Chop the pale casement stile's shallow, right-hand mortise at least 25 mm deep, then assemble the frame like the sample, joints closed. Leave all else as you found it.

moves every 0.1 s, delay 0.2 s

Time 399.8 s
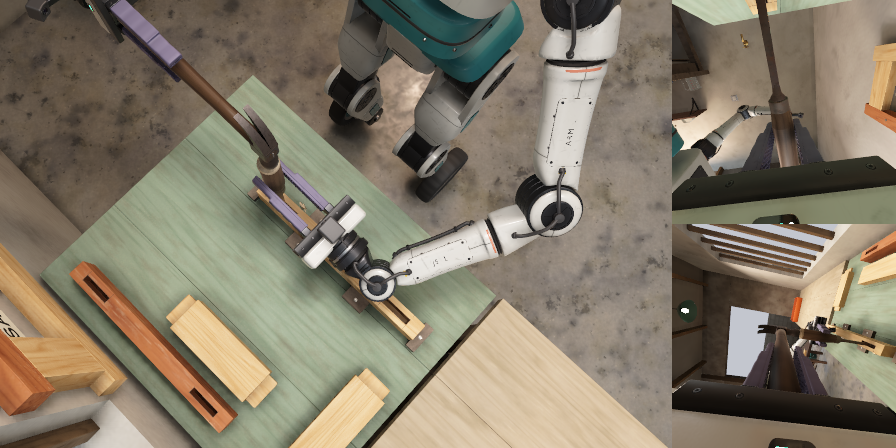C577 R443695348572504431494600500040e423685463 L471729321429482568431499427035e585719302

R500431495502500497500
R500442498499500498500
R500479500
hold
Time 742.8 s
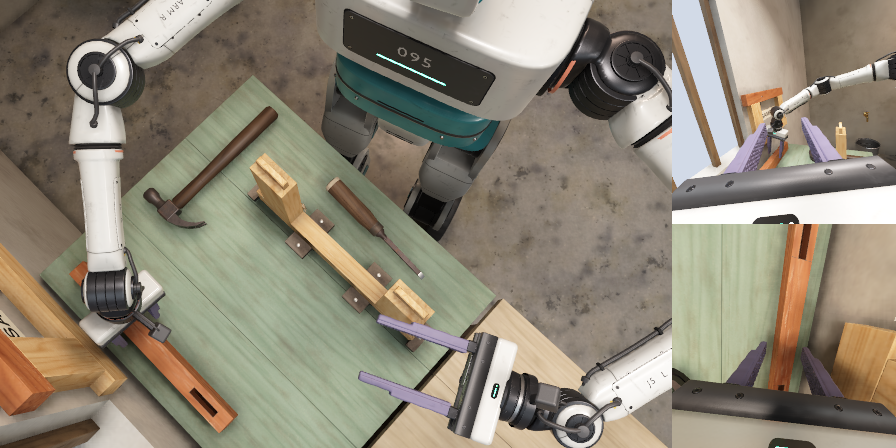C577 R408773256483597483432476430064e424683337 L511688248406500533533500594064e635672268

R497517497
R498512498
R498507498
R499503499
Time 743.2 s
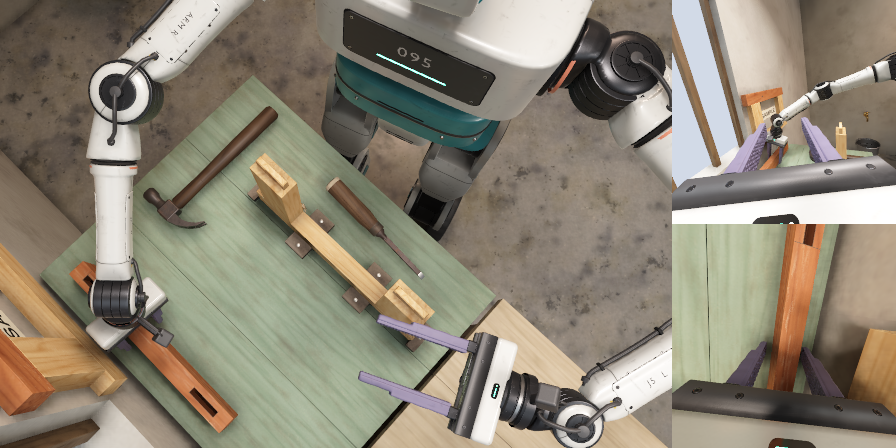C577 R407781254484597483432476430064e428688335 L511688248406500533533500594064e635672268

hold
R500500500500500501460
R499500500500500500460
R500500500500500500460
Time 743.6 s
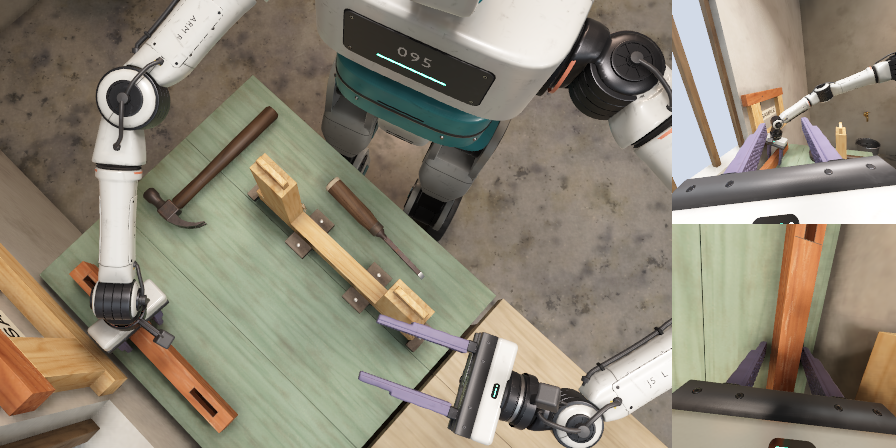C577 R406783254483597483432476430064e429689334 L511688248406500533533500594064e635672268

R500500500500500500460
R498501499499500501490
R499501500500500500490
R499501500500500500490
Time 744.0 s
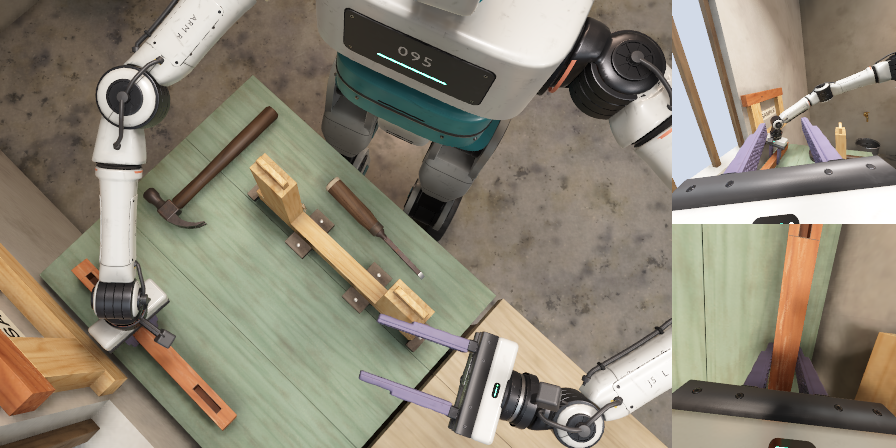C577 R407783254483597483433476430036e429689334 L512688248406500533533500594064e635672268

hold
hold
hold
hold
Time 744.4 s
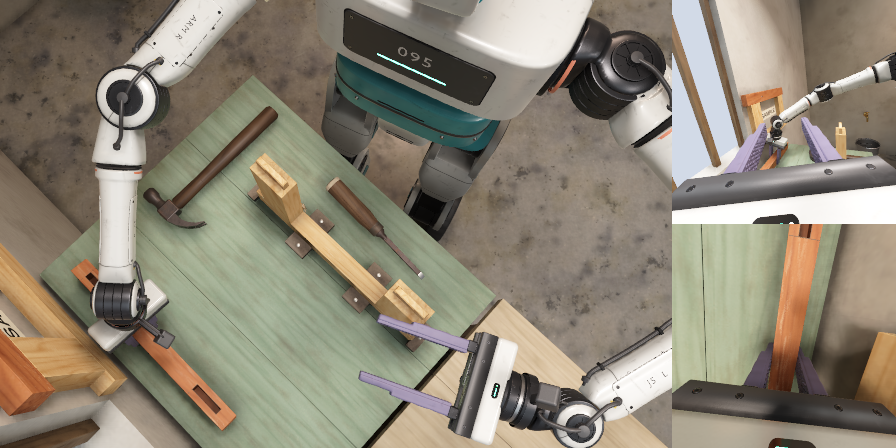C577 R407783254483597483433476430036e429689334 L512688248406500533533500594064e635672268

R499498500
R499494501
R501486502499500501500
R506478503
R511470508
R513465512499500498500
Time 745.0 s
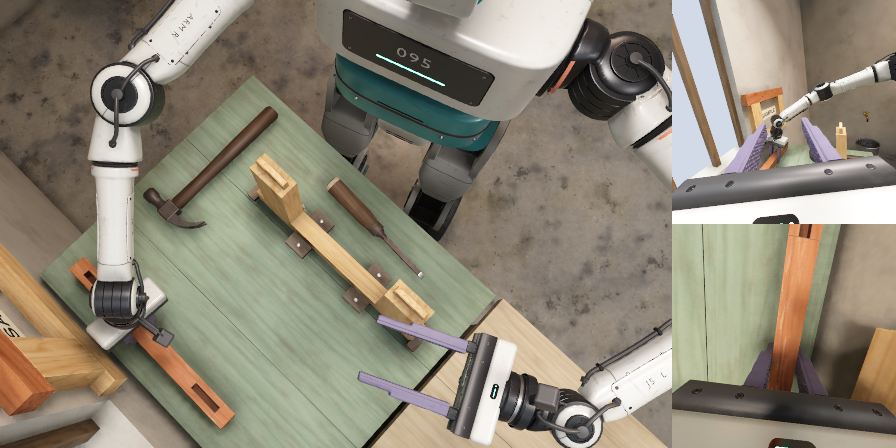C577 R407780255482597483433475430036e425685336 L511688248406500533533500594064e635672268

R517463513498500497500
R520462512497500495500
R525461508494499491500
R529461504491498488500
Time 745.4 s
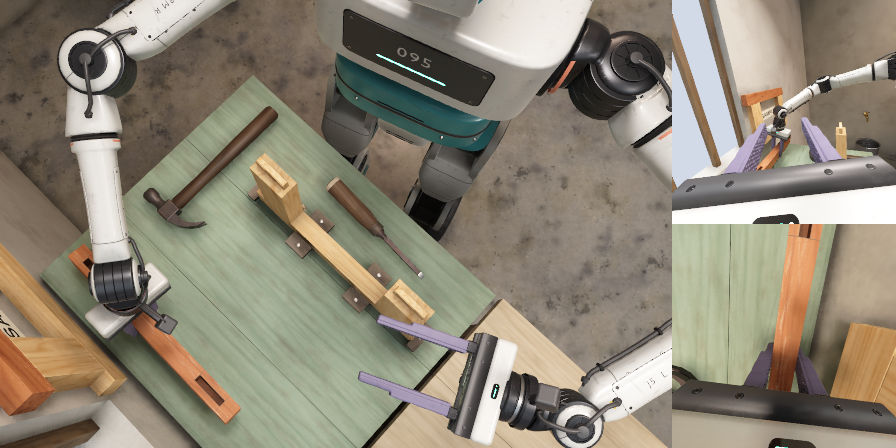C577 R413765260484597481432475431036e417676346 L511688248406500533533500594064e635672268

R532461501489498486500e486489527
R534460499488497484500e488492527
R534459498487497483500e489495528
R533460500488498483500e491498526
